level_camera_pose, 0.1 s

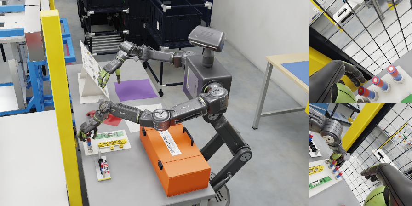R -213 985 1673, -13 98 -12, -70 -18 -69, 96, tips 15 -12 123, 21 106 124, 4 106 125, -13 107 122, -28 104 102. L -315 1188 1434, 1 100 0, 97 -1 25, 36, tips 15 -21 124, 24 -72 125, 7 -73 125, -10 -40 66, -21 -39 59. Base. Camera 1257, 2 55 83, 100 -3 0
R447746668487598488430482431096t500500500i500500500m500500500r500500500l500500500 L421797609501600500597499525036t500500500i500500500m500500500r500500500l500500500 B500500500

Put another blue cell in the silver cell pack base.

L421798609500600500597500525036
